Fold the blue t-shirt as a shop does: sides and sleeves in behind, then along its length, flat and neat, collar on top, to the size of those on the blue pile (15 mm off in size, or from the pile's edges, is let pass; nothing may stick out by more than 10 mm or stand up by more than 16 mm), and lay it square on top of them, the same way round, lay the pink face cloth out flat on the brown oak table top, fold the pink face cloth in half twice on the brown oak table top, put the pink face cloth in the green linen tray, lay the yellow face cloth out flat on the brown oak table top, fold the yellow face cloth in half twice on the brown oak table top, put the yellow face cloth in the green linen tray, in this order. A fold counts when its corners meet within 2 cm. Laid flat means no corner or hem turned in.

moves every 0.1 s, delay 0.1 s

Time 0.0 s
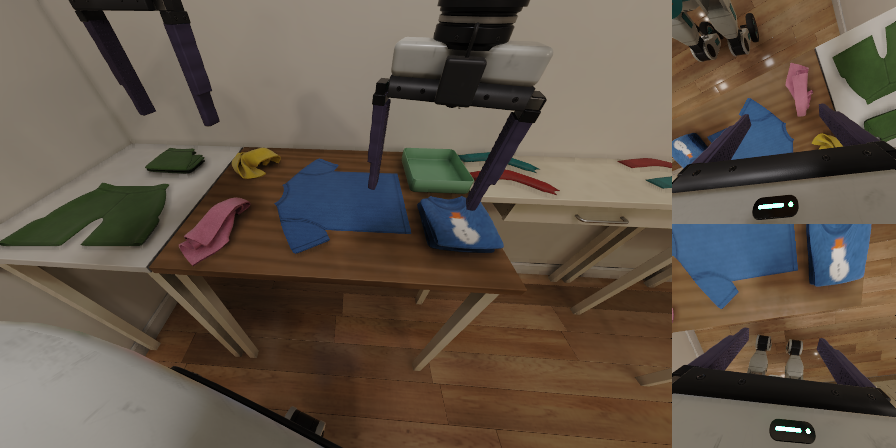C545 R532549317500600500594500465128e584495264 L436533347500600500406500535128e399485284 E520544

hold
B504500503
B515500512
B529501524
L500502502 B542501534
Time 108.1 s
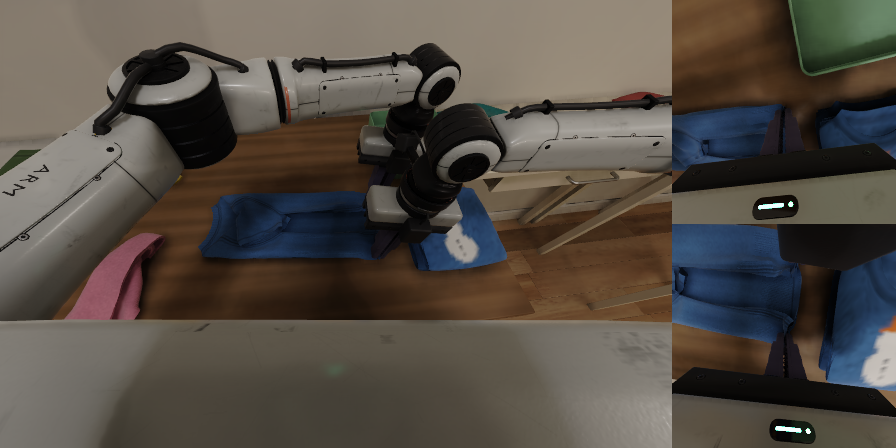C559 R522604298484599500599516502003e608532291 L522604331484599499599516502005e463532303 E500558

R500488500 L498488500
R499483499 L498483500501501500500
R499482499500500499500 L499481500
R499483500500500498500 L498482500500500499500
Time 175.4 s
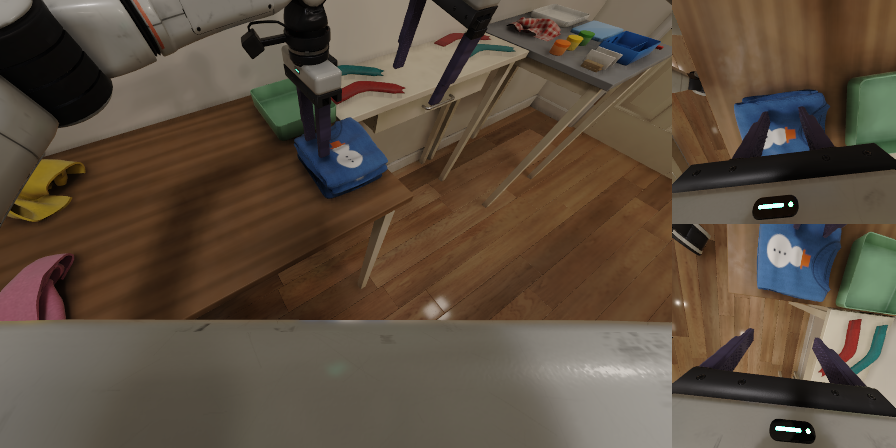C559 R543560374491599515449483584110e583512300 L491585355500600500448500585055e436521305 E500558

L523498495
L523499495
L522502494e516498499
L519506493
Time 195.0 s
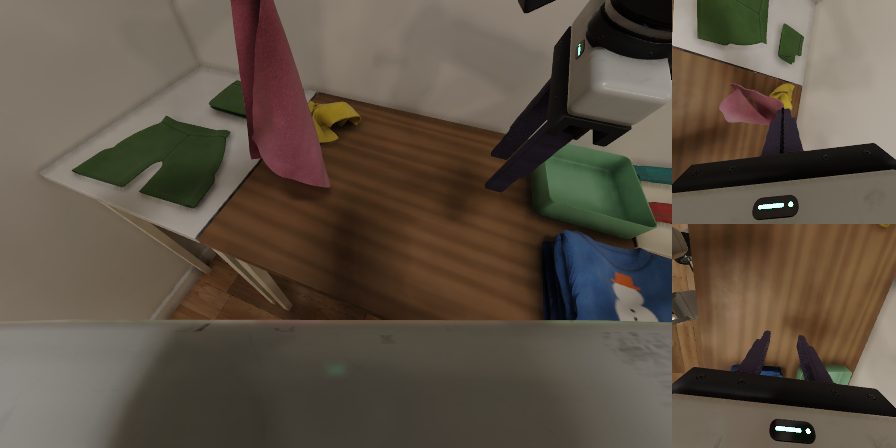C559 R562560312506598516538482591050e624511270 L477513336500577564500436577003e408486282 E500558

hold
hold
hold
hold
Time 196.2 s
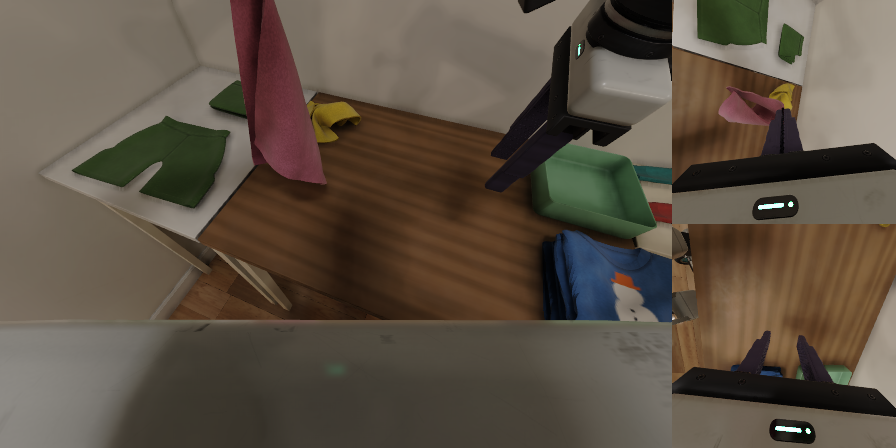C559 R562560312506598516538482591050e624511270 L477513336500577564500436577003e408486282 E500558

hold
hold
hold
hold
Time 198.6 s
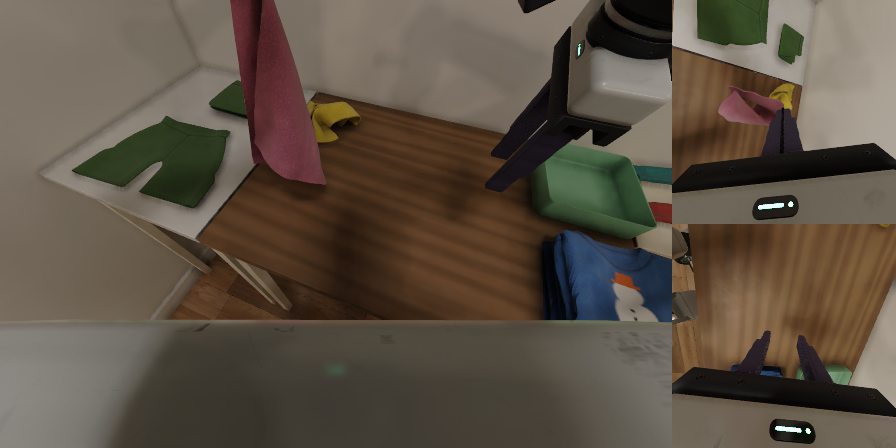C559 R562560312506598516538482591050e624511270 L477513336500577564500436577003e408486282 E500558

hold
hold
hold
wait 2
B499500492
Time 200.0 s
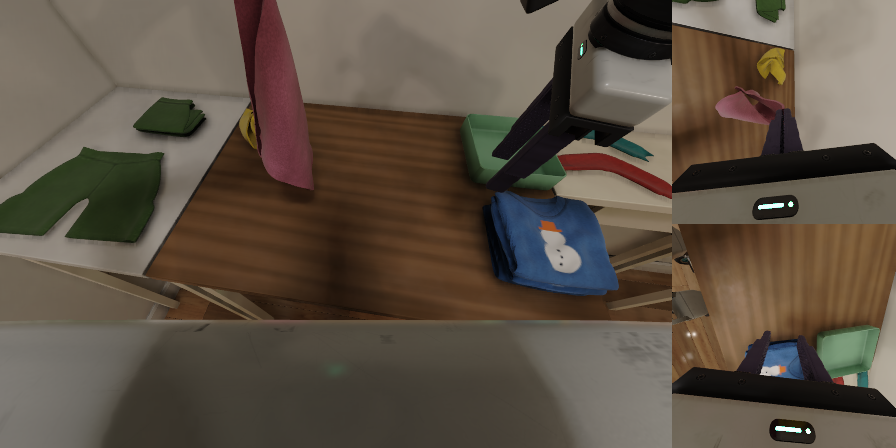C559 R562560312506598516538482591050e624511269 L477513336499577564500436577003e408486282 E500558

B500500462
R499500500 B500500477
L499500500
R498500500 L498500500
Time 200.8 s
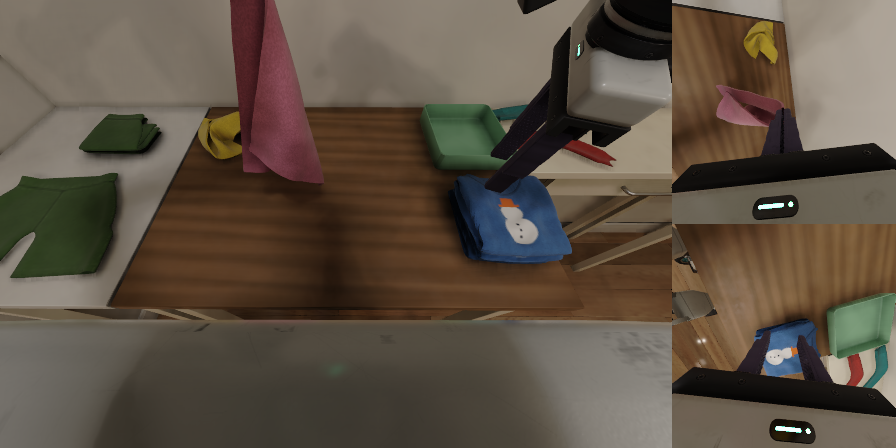C559 R562560312506598516538482591050e624511270 L477513336500577564500436577003e407486282 E500558

hold
hold
hold
hold
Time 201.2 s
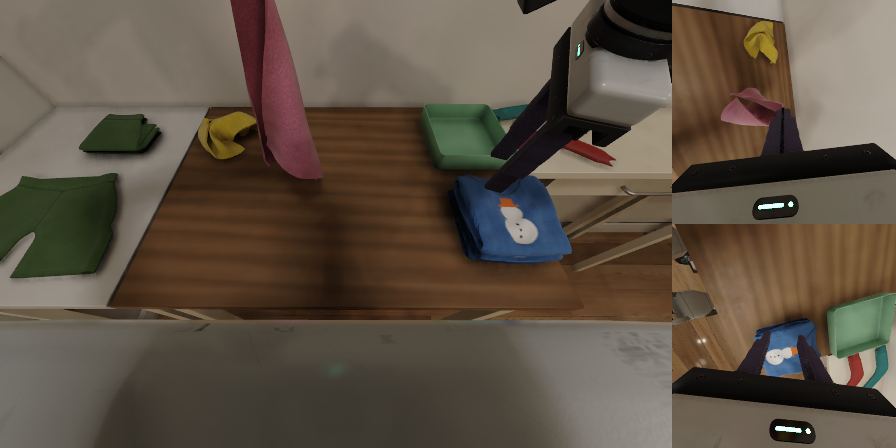C559 R562560312506598516538482591050e624511270 L477513336500577564500436577003e407486282 E500558

hold
hold
hold
hold
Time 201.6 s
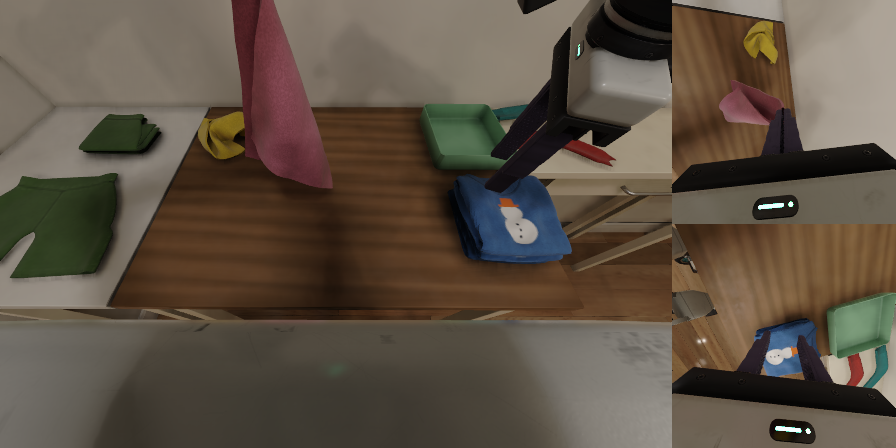C559 R562560312506598516538482591050e624511270 L477513336500577564500436577003e407486282 E500558

hold
hold
hold
hold
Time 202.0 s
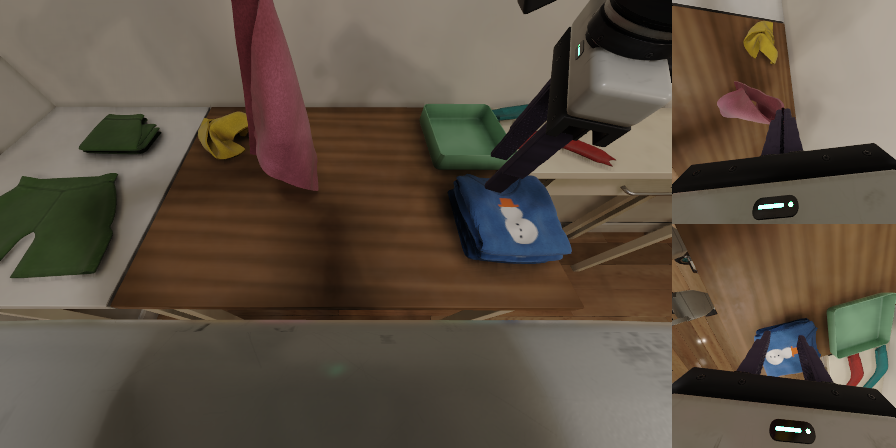C559 R562560312506598516538482591050e624511270 L477513336500577564500436577003e407486282 E500558

hold
hold
hold
hold
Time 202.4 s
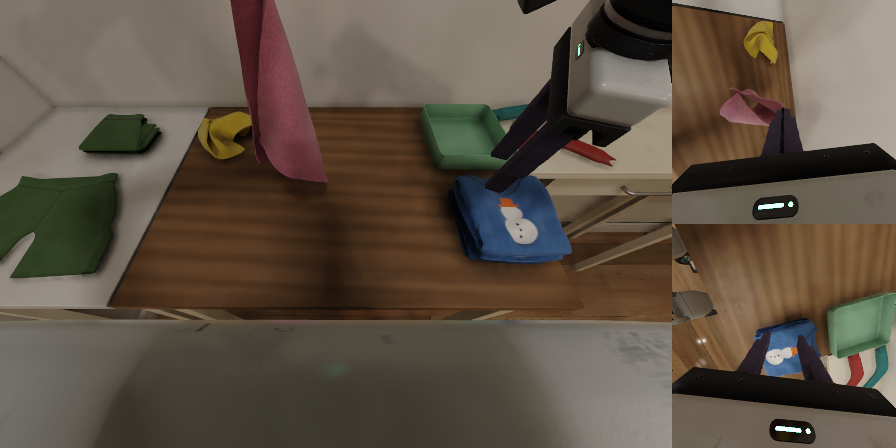C559 R562560312506598516538482591050e624511270 L477513336500577564500436577003e407486282 E500558

hold
hold
hold
hold
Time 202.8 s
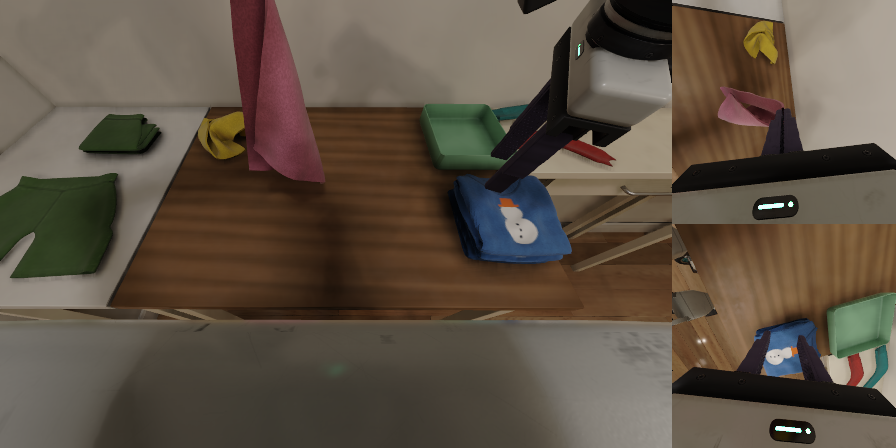C559 R562560312506598516538482591050e624511270 L477513336500577564500436577003e407486282 E500558

hold
hold
hold
hold
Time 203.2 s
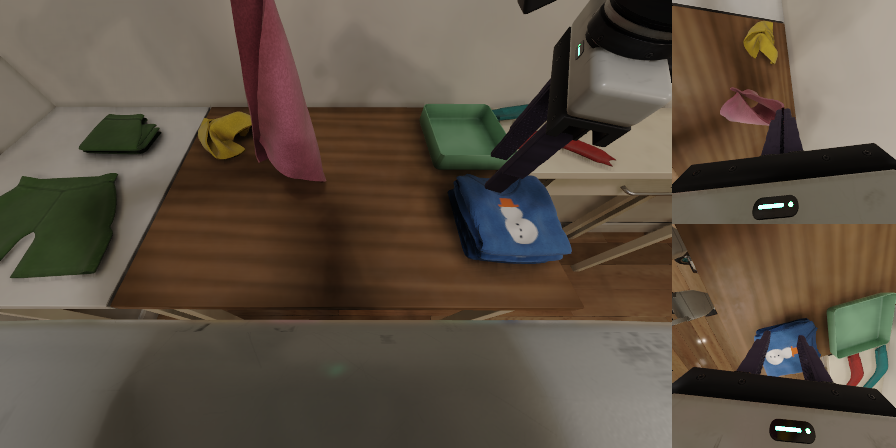C559 R562560312506598516538482591050e624511270 L477513336500577564500436577003e407486282 E500558

hold
hold
hold
hold
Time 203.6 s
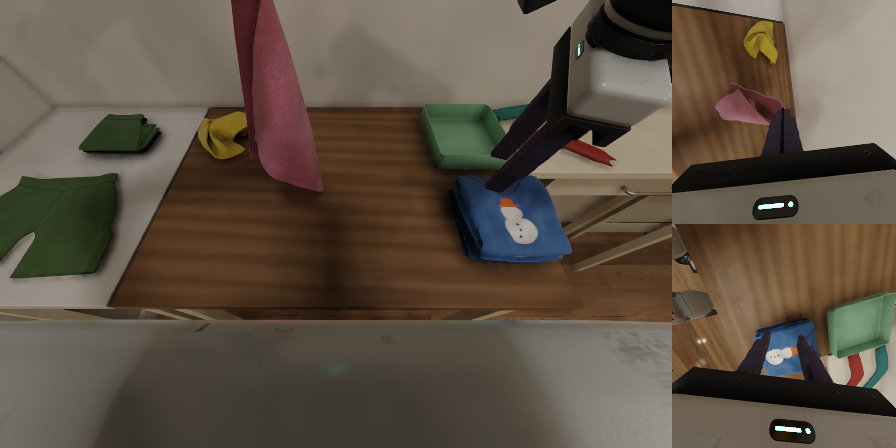C559 R562560312506598516538482591050e624511270 L477513336500577564500436577003e407486282 E500558

hold
hold
hold
hold
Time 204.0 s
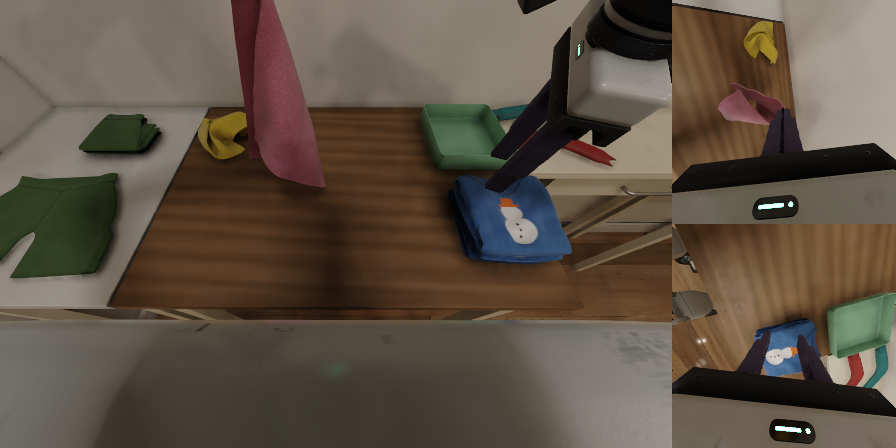C559 R562560312506598516538482591050e624511270 L477513336500577564500436577003e407486282 E500558

hold
hold
hold
hold
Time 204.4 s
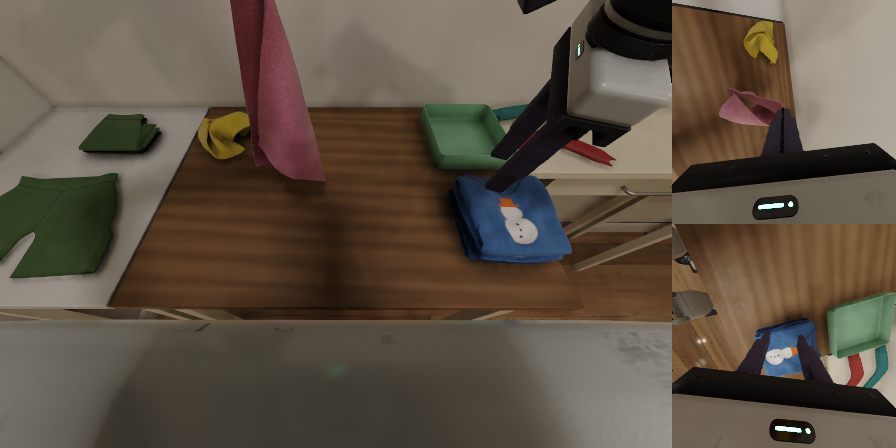C559 R562560312506598516538482591050e624511270 L477513336500577564500436577003e407486282 E500558

hold
hold
hold
hold
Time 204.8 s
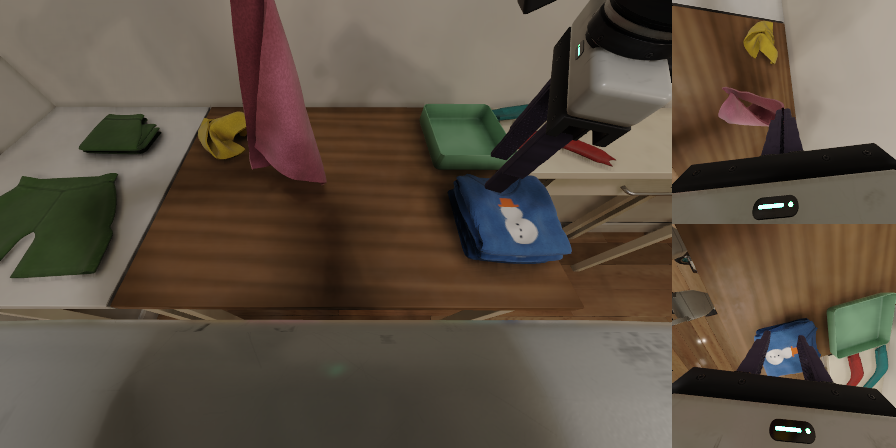C559 R562560312506598516538482591050e624511270 L477513336500577564500436577003e407486282 E500558

hold
hold
hold
hold
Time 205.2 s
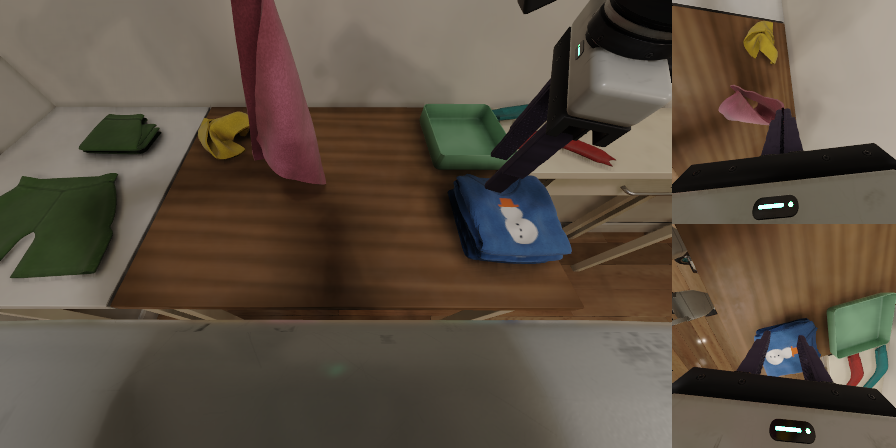C559 R562560312506598516538482591050e624511270 L477513336500577564500436577003e407486282 E500558

hold
hold
hold
hold
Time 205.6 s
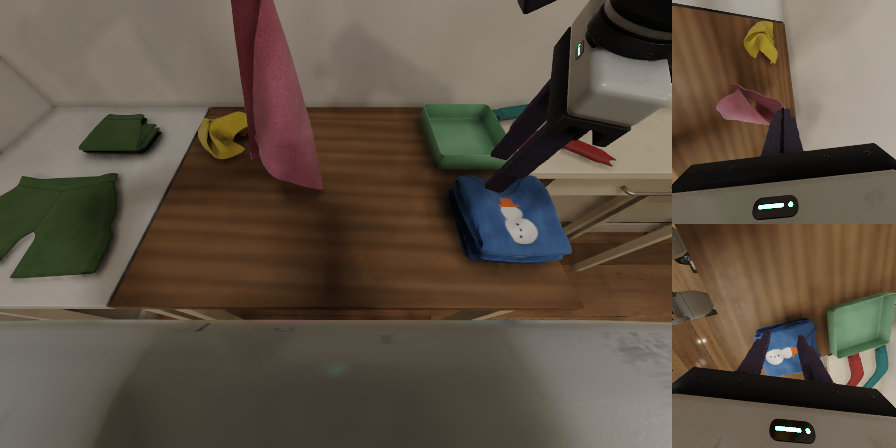C559 R562560312506598516538482591050e624511270 L477513336500577564500436577003e407486282 E500558

hold
hold
hold
hold
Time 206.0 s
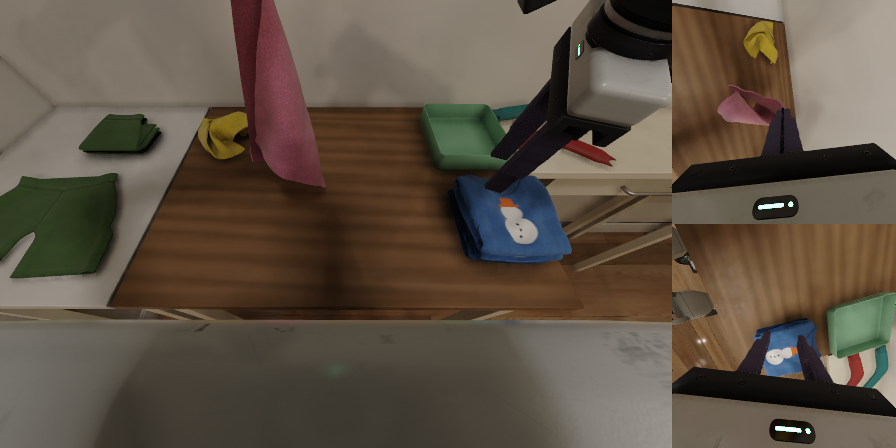C559 R562560312506598516538482591050e624511270 L477513336500577564500436577003e407486282 E500558

hold
hold
hold
hold
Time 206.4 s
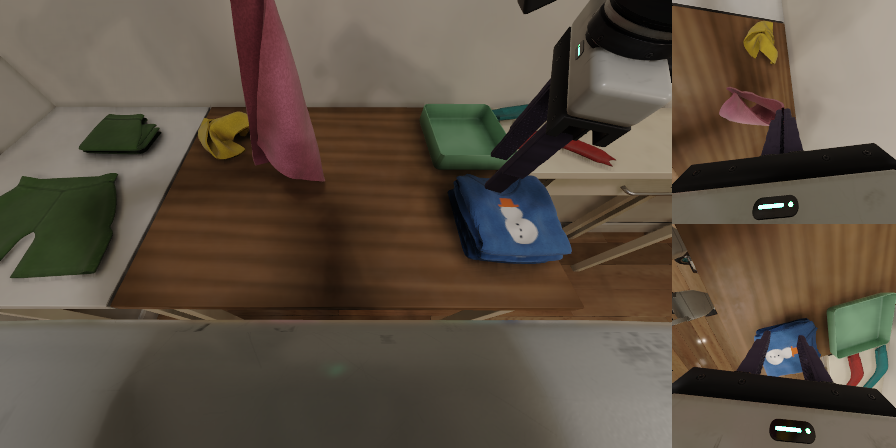C559 R562560312506598516538482591050e624511270 L477513336500577564500436577003e407486282 E500558

hold
hold
hold
hold
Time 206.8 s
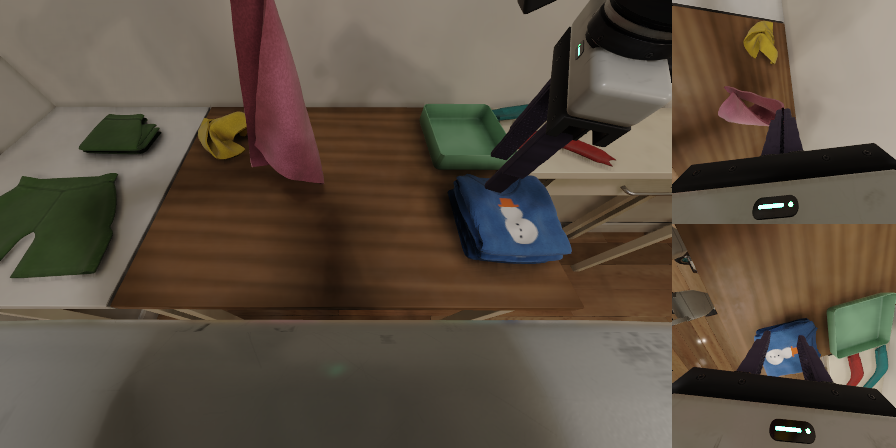C559 R562560312506598516538482591050e624511270 L477513336500577564500436577003e407486282 E500558

hold
hold
hold
hold
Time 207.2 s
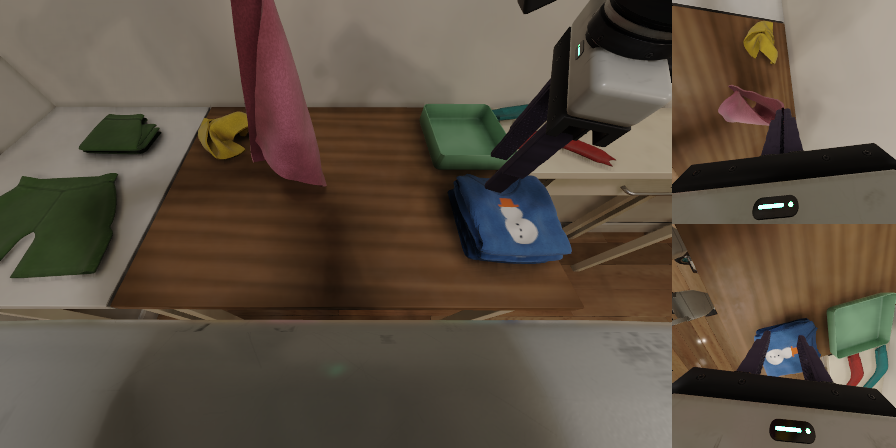C559 R562560312506598516538482591050e624511270 L477513336500577564500436577003e407486282 E500558

hold
hold
hold
hold
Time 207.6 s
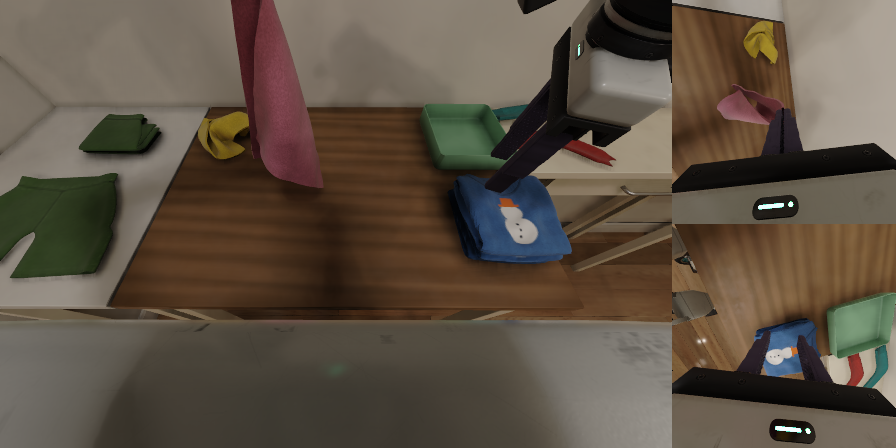C559 R562560312506598516538482591050e624511270 L477513336500577564500436577003e407486282 E500558

hold
hold
hold
hold
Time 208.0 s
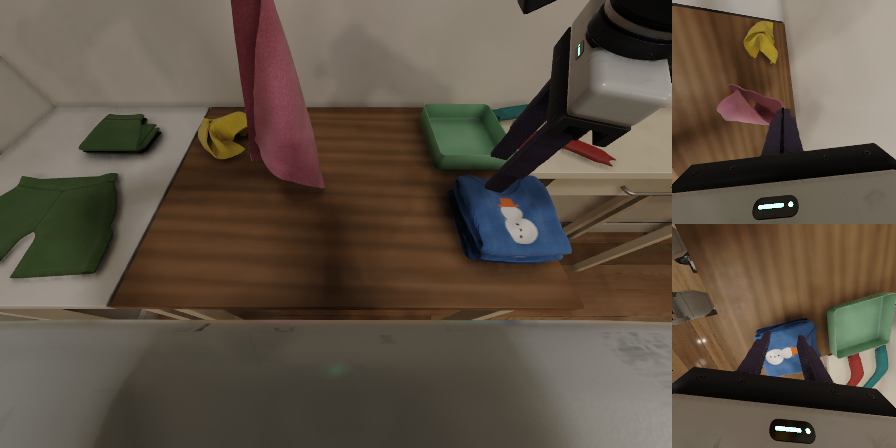C559 R562560312506598516538482591050e624511270 L477513336500577564500436577003e407486282 E500558

hold
hold
hold
hold
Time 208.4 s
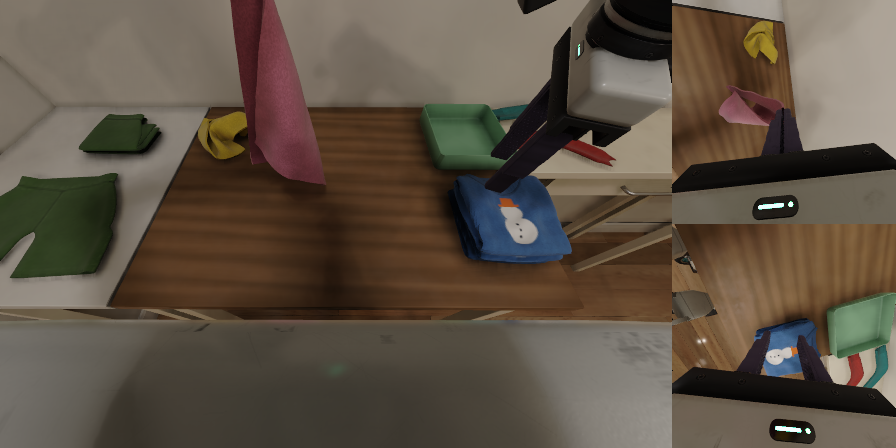C559 R562560312506598516538482591050e624511270 L477513336500577564500436577003e407486282 E500558

hold
hold
hold
hold
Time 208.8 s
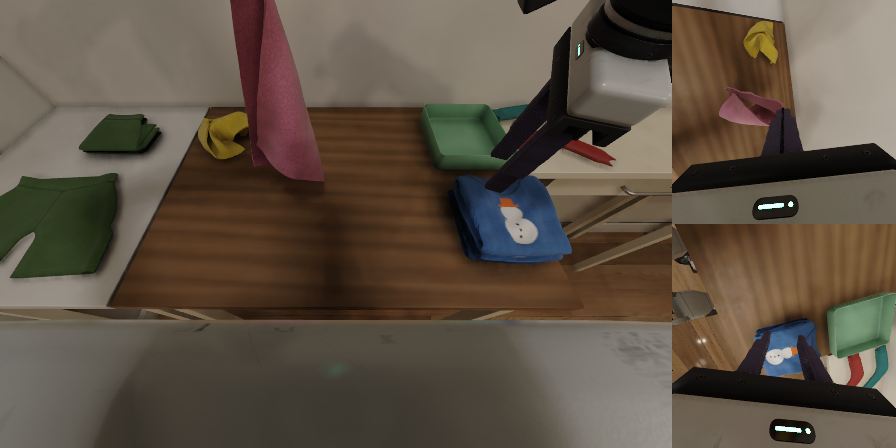C559 R562560312506598516538482591050e624511270 L477513336500577564500436577003e407486282 E500558

R499500501501500502500 L501499500499498498500
R497500501501500503500 L501499501499495496500
R497500501501500504500 L502499501499494495500
R497500502501500504500 L501499501498494494500
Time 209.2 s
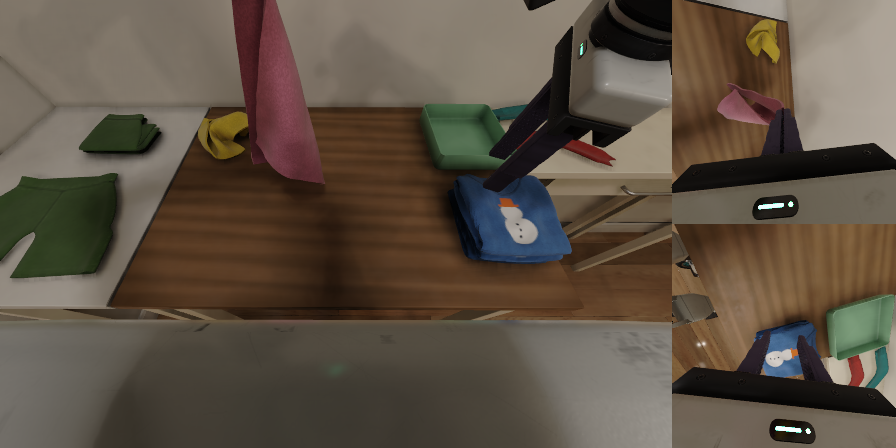C559 R561560312503598517538483591050e624511269 L477513337500578563494437578003e408486282 E500558

R496501502501499504500 L501499501498493493500
R496501502502499505500 L501499502498492493500
R496500502502500505500 L502499502498492493500
R496500502501500506500 L503498501497492492500
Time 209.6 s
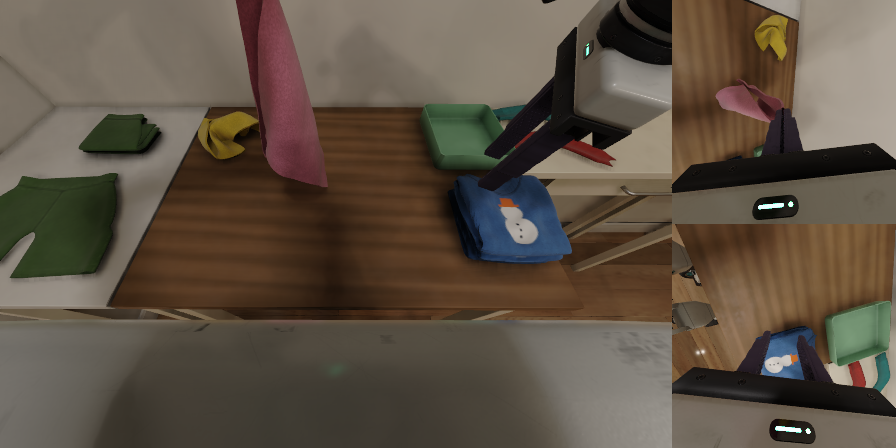C559 R559561313496598520539483591050e626513267 L478512337501580560479441578003e409486283 E500558

R495501502501500506500 L502498502497491492500
R495501503502500506500 L502499502498490492500
R495500503502499506500 L502499502498490491500
R495500503502499506497 L503498502497490491500
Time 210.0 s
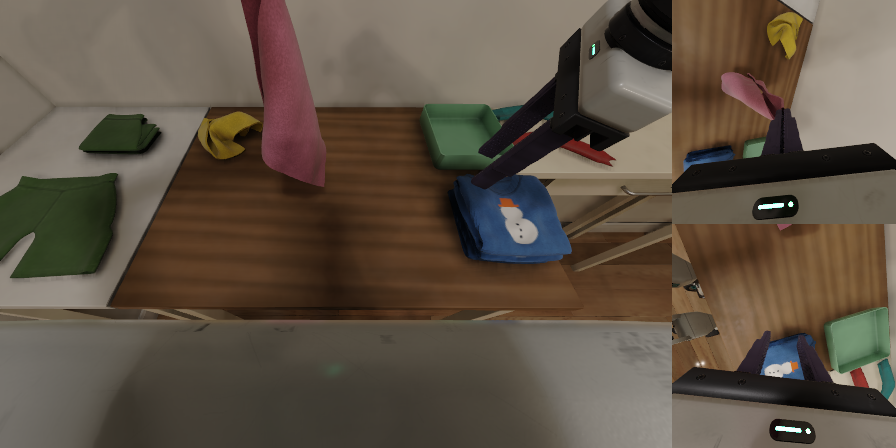C559 R557561314488597522540485590050e628515264 L479512338502582558461448576003e410486284 E500558

R494500503502500507500 L502498502497490491500
R494501503503500507500 L503499502497490490500
R494501503502500507500 L503498502497489489500
R494501503502500507500 L502498502497489490500
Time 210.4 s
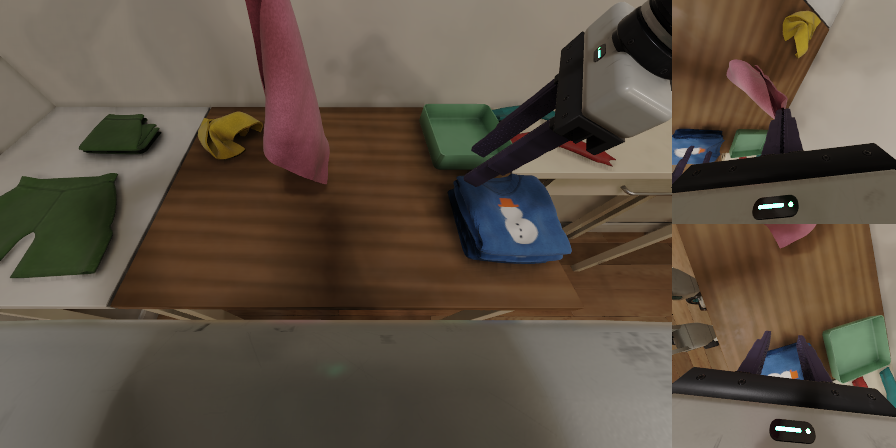C559 R554561315478594525541486590047e631518261 L480511339506584554443459571003e411487284 E500558

R495501503502499508500 L502498502497489490500e500498498
R494501503502499508500 L503498502497488489500
R494500503503500508500 L503497502497488489500
R493500503503500508500 L503498502497488489500
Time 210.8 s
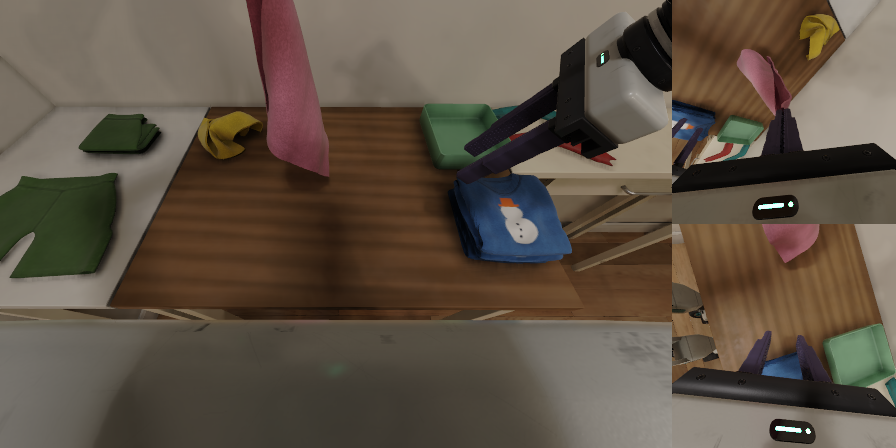C559 R551561317465589528542488590047e634522256 L481510340511585551423474559003e411487284 E500558

R494501503502499508500 L503498502496488489500
R494501503502499508500 L502498502496488489500
R494501503502500508500 L503498502497488489500
R494500503502500508497 L503498503497488489500
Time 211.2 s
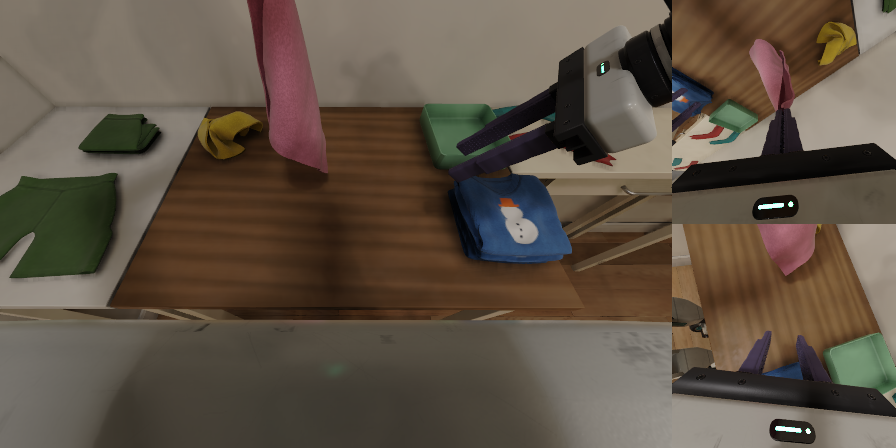C559 R549562318456584530542490590047e635524252 L482509341515586549412489546003e411487285 E500558

R494500503503500508500 L503498503497488489500
R494501503503500508500 L503498502496488489500
R493501503502499508500 L503498501496488489500
R493501504502499508500 L503498502497488489500
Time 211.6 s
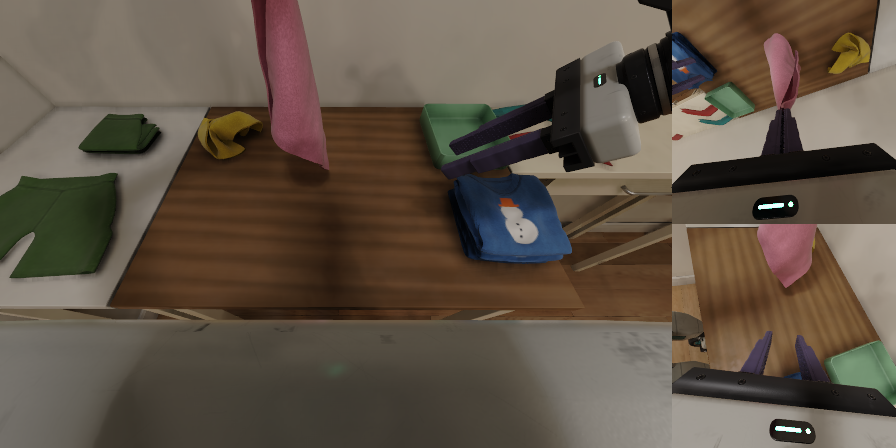C559 R546562320444576534543492590044e637527247 L484508342521585548404509526003e410488285 E500558

R494501504503500507500 L503498503497488489500
R494500503503500507500 L502498503497488489500e496499498
R494500503502500508500 L502498502497488489500
R494500503502499508500 L503498502497488489500
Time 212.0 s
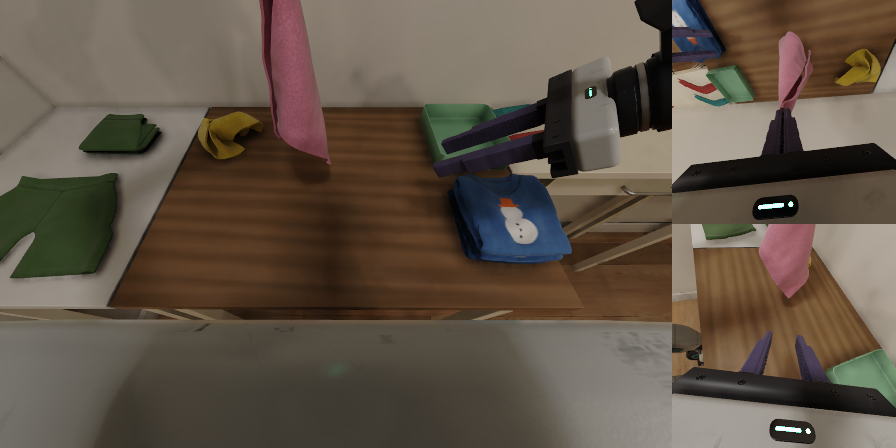C559 R543562321436568536544494590044e638529244 L485507343526583548404526507003e408489284 E500558

R494501503502499507500 L503498502496489490500
R494501503502500507500 L503498502496489490500
R494501503502500507500 L502498502497489490500
R495500502502500507497 L502498502498489490500
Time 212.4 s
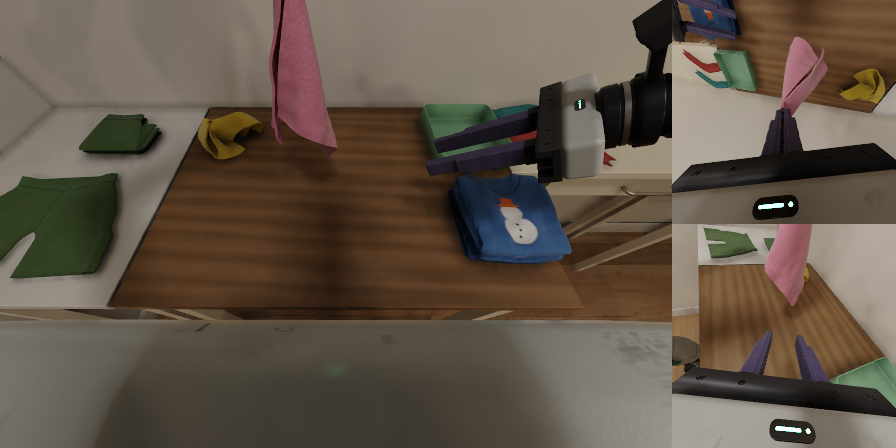C559 R541563322430560537544495590044e638530242 L486507344530582548408539491003e407490284 E500558

R495500503502500507500 L503498502497490490500
R495500503503500507500 L503498501497490491500
R495501503502500507500 L502498502497490491500
R495501502502499506500 L502498502498491492500
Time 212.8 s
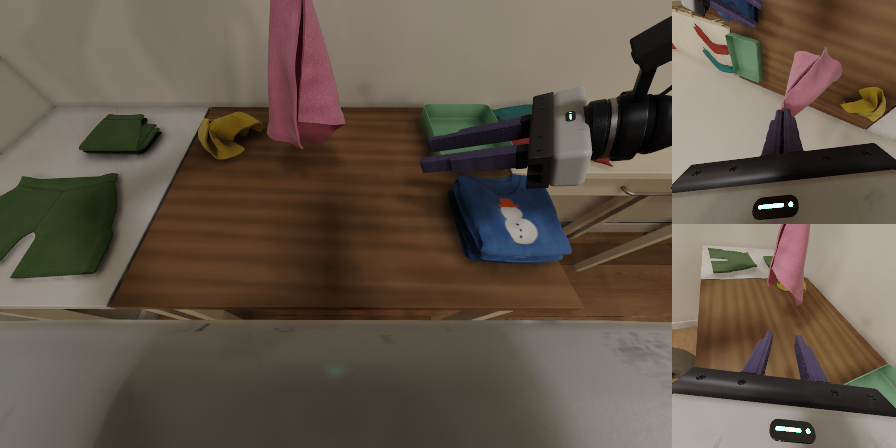C559 R538563324424551539544497590041e638531240 L487506344534579550418551475003e406491284 E500558

R495500502502499506500 L502499502498491492500
R496500502502500506500 L502499502497491492500
R496500502501500505500 L501499501497492492500
R496501502501500505500 L502498501498492493500
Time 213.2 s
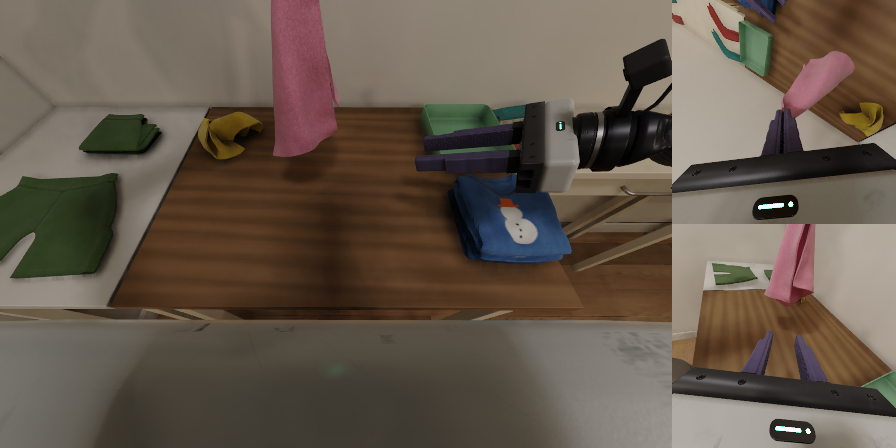C559 R536563325419543540543498590041e638532239 L488505345537577552429559462003e405491284 E500558

R496501502502500504500 L502498502499493494500e498498497
R497501502502500504500 L502499501498494494500
R497500501501500504500 L501499501498494494500
R497500501501500504500 L501499501499494495500
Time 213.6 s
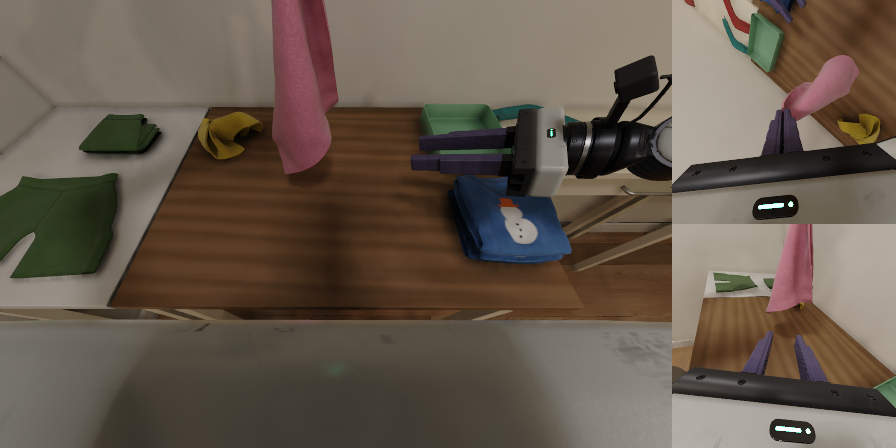C559 R535563325416537541543499590041e638533240 L489505346539575554439564454003e403491283 E500558

R498500501
L500499500500499499500
hold
L500500500
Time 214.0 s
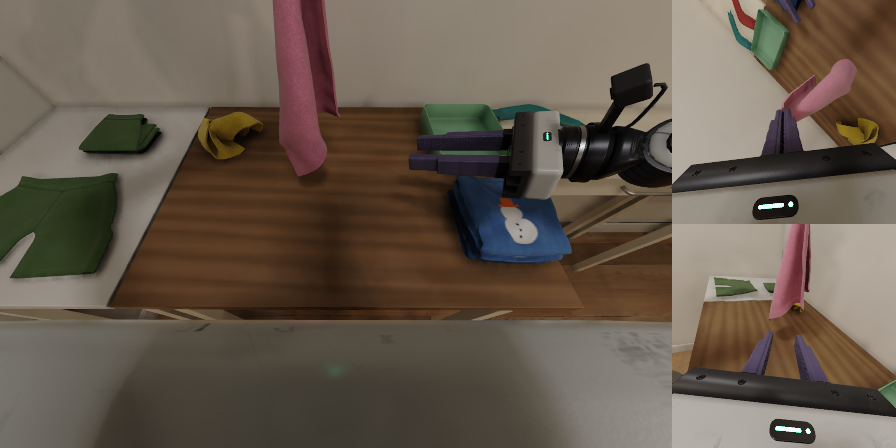C559 R534563326415534541543500590041e638533240 L489504346539574555443566451003e403491283 E500558

hold
hold
hold
hold
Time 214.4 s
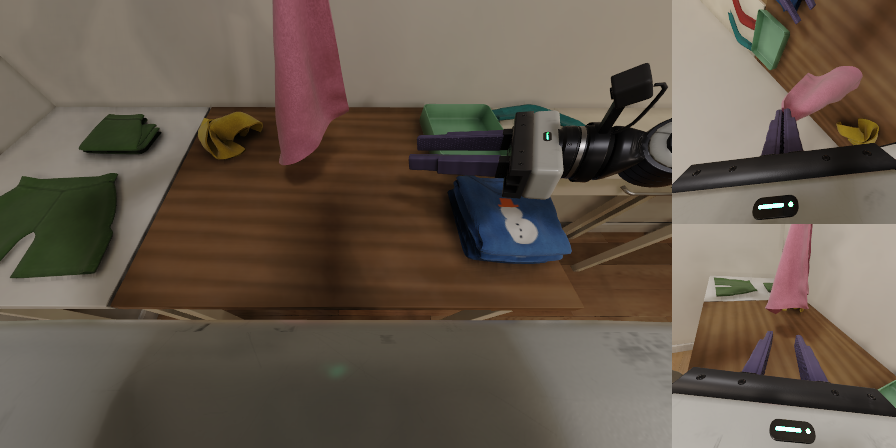C559 R534563326415534541543500590041e638533240 L489504346539574555443566451003e403491283 E500558

hold
hold
hold
hold
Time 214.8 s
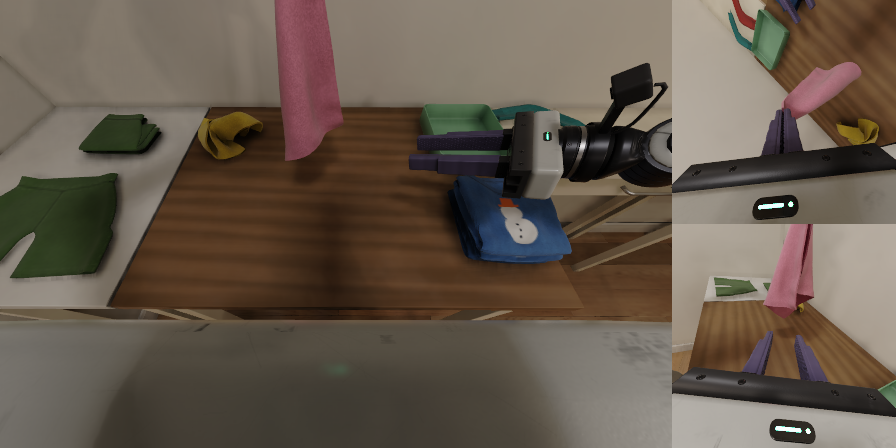C559 R534563326415534541543500590041e638533240 L489504346539574555443566451003e403491283 E500558

hold
hold
hold
hold
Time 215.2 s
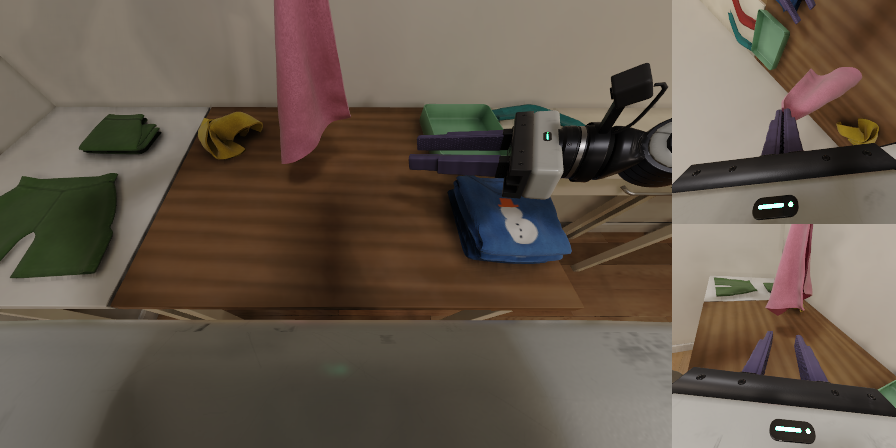C559 R534563326415534541543500590041e638533240 L489504346539574555443566451003e403491283 E500558

hold
hold
hold
hold
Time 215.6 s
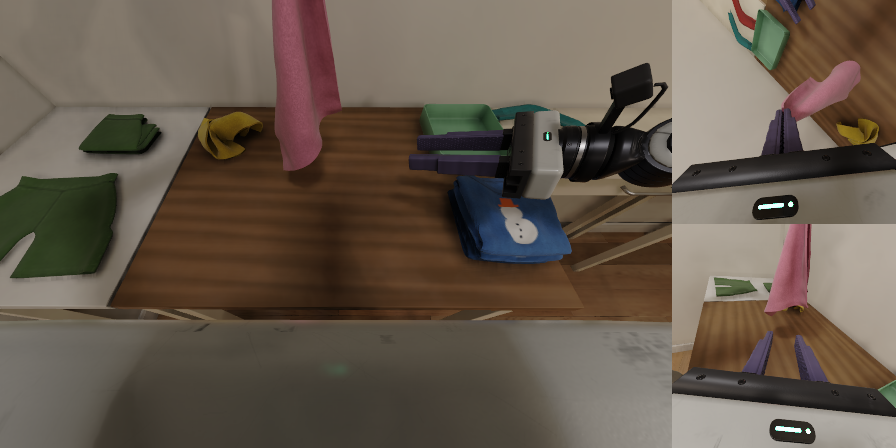C559 R534563326415534541543500590041e638533240 L489504346539574555443566451003e403491283 E500558

hold
hold
hold
hold
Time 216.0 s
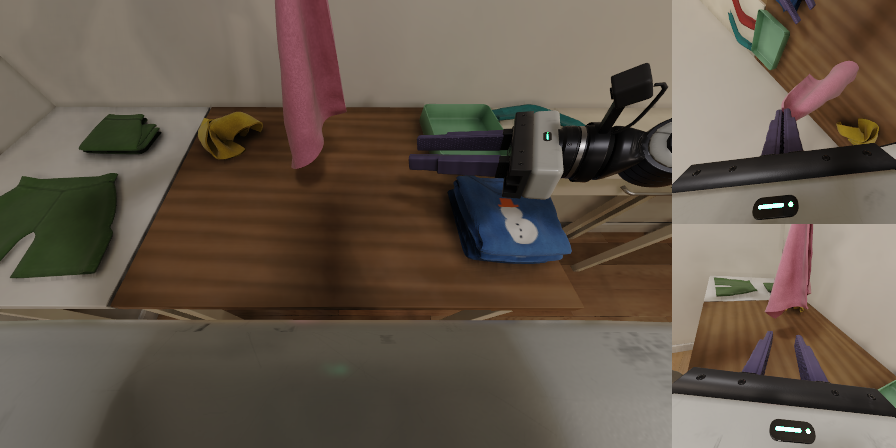C559 R534563326415534541543500590041e638533240 L489504346539574555443566451003e403491283 E500558

hold
hold
hold
hold
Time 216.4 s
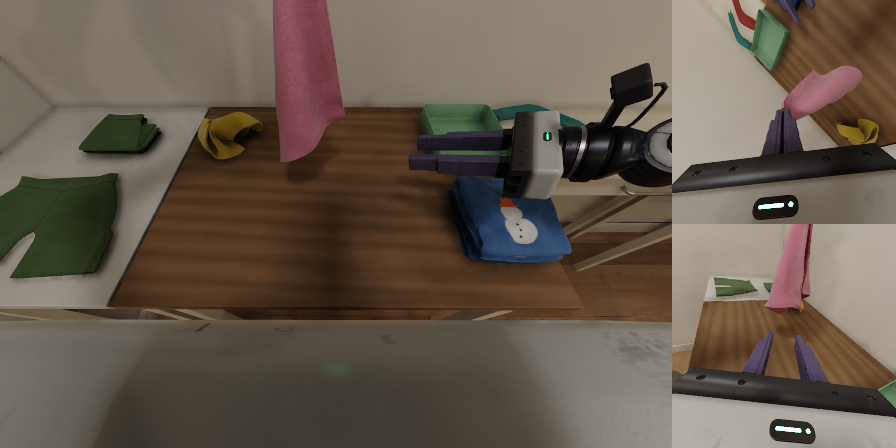C559 R534563326415534541543500590041e638533240 L489504346539574555443566451003e403491283 E500558

hold
hold
hold
hold
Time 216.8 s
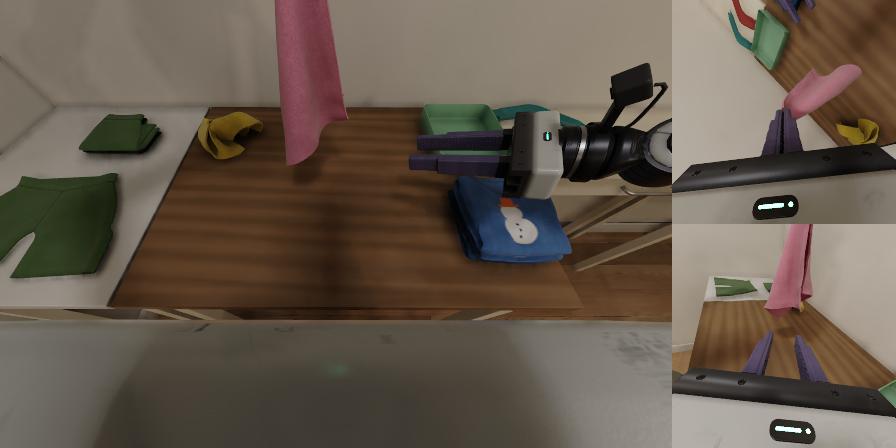C559 R534563326415534541543500590041e638533240 L489504346539574555443566451003e403491283 E500558

hold
hold
hold
hold
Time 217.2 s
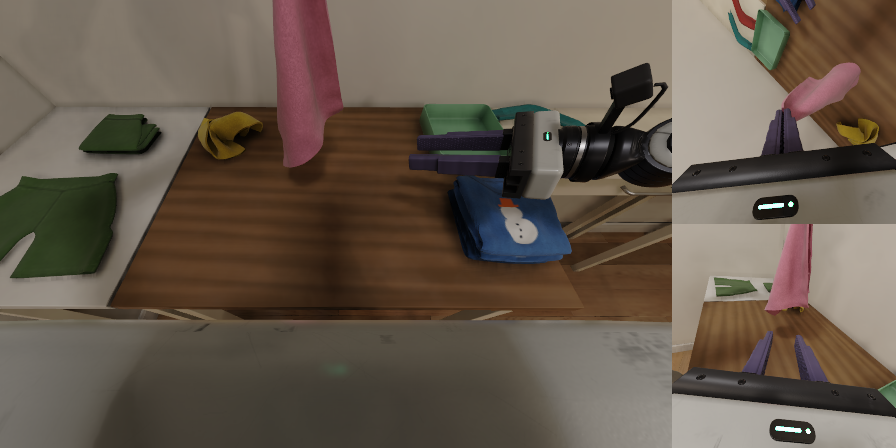C559 R534563326415534541543500590041e638533240 L489504346539574555443566451003e403491283 E500558

hold
hold
hold
hold
